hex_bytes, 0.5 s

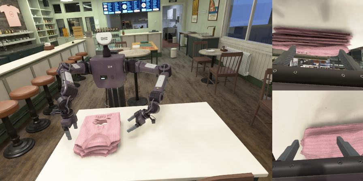R -440 616 770, 0 100 0, -1 0 100, 94. L -91 652 860, -82 58 0, 0 0 -100, 108. Base. Camera 752, -3 42 91, 100 7 0

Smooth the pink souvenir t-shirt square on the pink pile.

73685A7B67FB7F47FD19880080080080080080005D800800800
